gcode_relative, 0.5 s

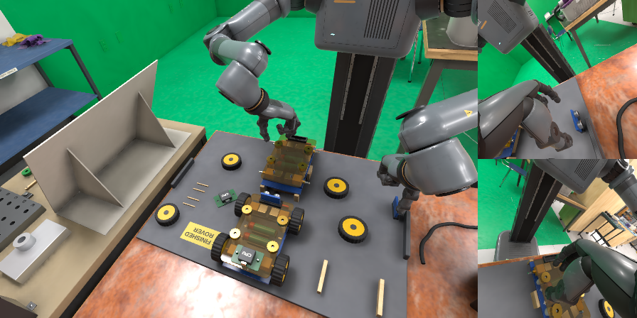R 476 -100 123, -2 -3 -100, -76 65 0, 42, tips 17 16 123, 26 74 124, 6 75 124, -13 40 66. L 514 216 87, -2 -1 -100, 92 40 -2, 45, tips 17 -4 123, 27 -88 125, 6 -44 75, -13 -40 66. Camera 992 161 595, -56 -45 -69, -53 84 -12

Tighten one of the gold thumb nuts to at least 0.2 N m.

T1 G91 G1 X-7.0 Y-2.5 Z-10.5 A1.7 B-1.1 C15.4 S42.8
T1 M100 (index) 0.0 1.9 0.5
T1 M100 (middle) 0.0 1.9 0.5
T1 M100 (ring) 0.0 0.4 1.1
T2 G91 G1 X0.0 Y0.0 Z0.0 A0.0 B0.0 C0.0 S44.5
